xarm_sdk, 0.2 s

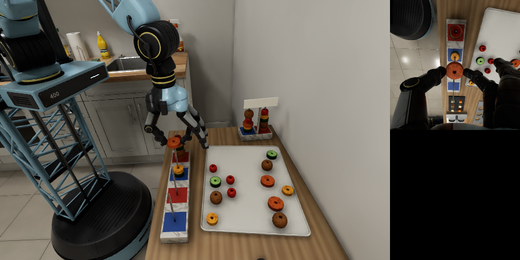R 661 -79 183, 0 0 -100, 94 34 0, 37, tips 0 -32 175, 30 95 176, 0 28 177, -30 95 176. Camera 922 -511 546, -33 76 -56, 93 35 -7
arm.set_servo_cartesian([660.8, -79.4, 183.3, -179.8, -0.2, 110.0])
arm.set_gripper_position(207)
arm.move_thumb(0.0, -32.1, 175.4)
arm.move_index(30.3, 94.8, 176.0)
arm.move_middle(0.0, 28.3, 177.4)
arm.move_ring(-30.3, 94.9, 176.0)

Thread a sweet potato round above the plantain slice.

arm.set_servo_cartesian([661.4, -79.7, 176.0, -179.8, -0.2, 110.1])
arm.set_gripper_position(124)
arm.move_thumb(0.0, -24.8, 173.5)
arm.move_index(30.3, 94.7, 176.1)
arm.move_middle(0.0, 18.1, 174.8)
arm.move_ring(-30.3, 94.6, 176.1)
